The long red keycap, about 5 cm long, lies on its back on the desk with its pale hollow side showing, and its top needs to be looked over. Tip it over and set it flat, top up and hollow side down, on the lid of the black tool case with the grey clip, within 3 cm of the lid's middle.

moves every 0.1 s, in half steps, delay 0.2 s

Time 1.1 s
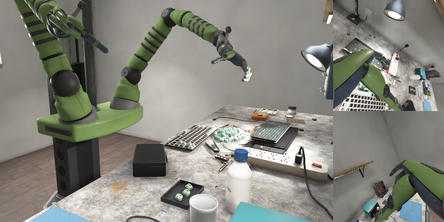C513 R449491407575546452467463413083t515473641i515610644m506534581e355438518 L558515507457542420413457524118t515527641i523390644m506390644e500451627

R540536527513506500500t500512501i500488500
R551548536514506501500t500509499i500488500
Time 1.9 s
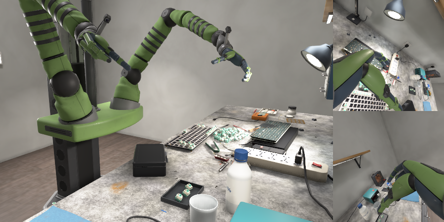C513 R465507417571553455461476411048t515493645i515578644m506534581e363438509 L558515506457542420413457524118t515527641i523390644m506390644e500451627

R572568548522510502500t500510501i500488500
R573568547522510502500t500512502i500488500
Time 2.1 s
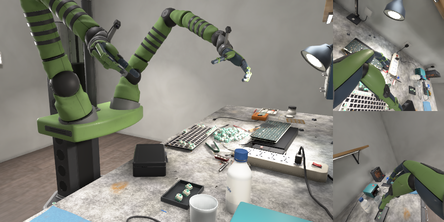C513 R471513421570556456459481411039t515498645i515570644m506534581e367438504 L558515506457542420413457524118t515527641i523390644m506390644e500451627

R571568545522510502500t500512501i500493500
R570568547520508501500t499512501i500495500
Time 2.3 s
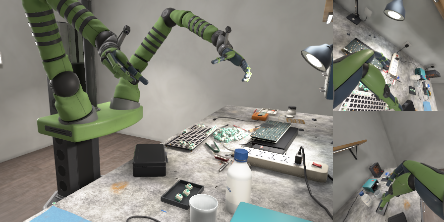C513 R477519425569559458457487411030t516503645i515563644m506534580e372439498 L558515506457542420413457524118t515527641i523390644m506390644e500451627

R570568547520508501500t499512501i500496500m500499501
R572568548520508501500t499512500
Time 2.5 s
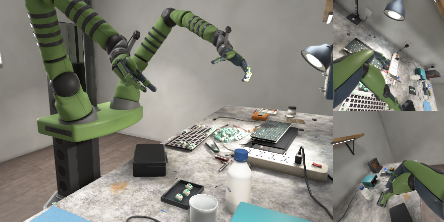C513 R483525428567562459454492412022t516510646i515558644m506535580e378440493 L558515506457542420413457524118t515527641i523390644m506390644e500451627

R571568545520510501500t499511500
R571568545520510501500t499506500
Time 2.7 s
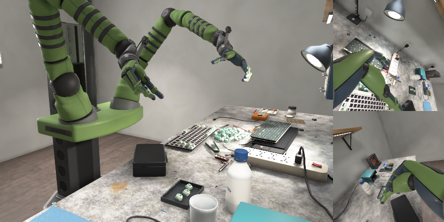C513 R489531432566564462452497412015t516516647i515556644m506535580e385443487 L558515507457542420413457524118t515527641i523390644m506390644e500451627

R570566547520510501500t499501500i500496498m500499499
R570568547522510502500t498502500i499500500m500499500
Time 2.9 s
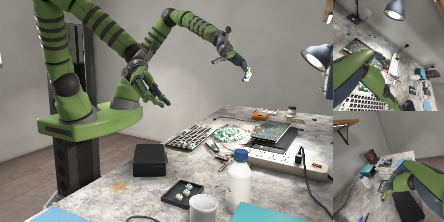C513 R495537436565567463450502414008t516522647i516555644m506535581e392445483 L558515507457542420413457524118t515527641i523390644m506390644e500451627

R570568547524510502500t498504499
R570568544524510502500
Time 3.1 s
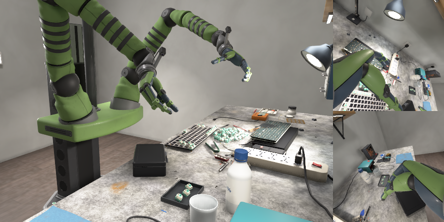C513 R499541439564568465448505415007t517522647i516554644m506534581e399448479 L558515506457542420413457524118t515527641i523390644m506390644e500451627

R570566544520508501500t499505500
R567564544516506500500t500502500i501497499e584554473
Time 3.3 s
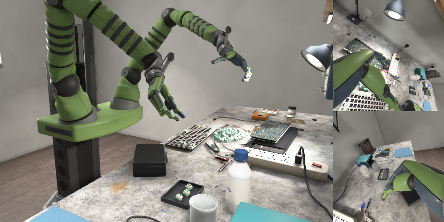C513 R506549444562572469444512418006t516524647i515554644m506534580e407452476 L558515507457542420413457524118t515527641i523390644m506390644e500451627

R563562543513506500500t499502499i500500499m500499501e579554476
R556556538512504502500
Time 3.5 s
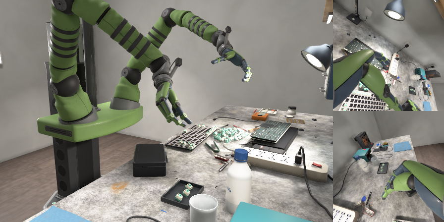C513 R512555448561574471442517420004t516526647i515555644m506534580e414456473 L558515507457542420413457524118t515527641i523390644m506390644e500451627

R550550533510504500500
R544542528510504500500i500500501
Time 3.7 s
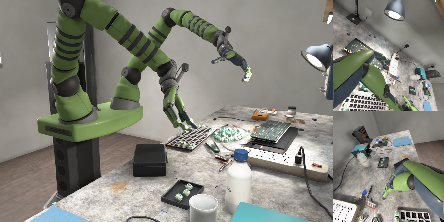C513 R518560451561575473441519422002t516527646i515554643m506534581e421460471 L558515507457542420413457524118t515527641i523390644m506390644e500451627

R537536525508504499500t499499499m500499501
R530528520
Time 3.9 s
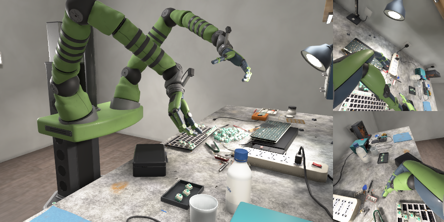C513 R522564454560576475440521423001t516529646i515554643m506534581e426464470 L558515507457542420413457524118t515527641i523390644m506390644e500451627

R523522516506502499500
R514514511m500500501
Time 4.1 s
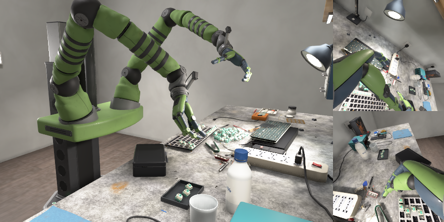C513 R525567456560577476439523424000t516529646i515555644m506534581e430467470 L558515507457542420413457524118t515527641i523390644m506390644e500451627

hold
hold
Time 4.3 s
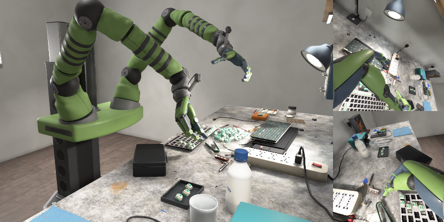C513 R527569457559577476439524425000t516530646i515555644m506534581e433469470 L558515507457542420413457524118t515527641i523390644m506390644e500451627

hold
hold
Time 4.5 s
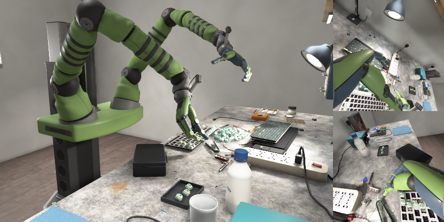C513 R528570458559577477439525425000t516530646i515555644m506534582e434470470 L558515507457542420413457524118t515527641i523390644m506390644e500451627

hold
hold
R497496500
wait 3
R508504491
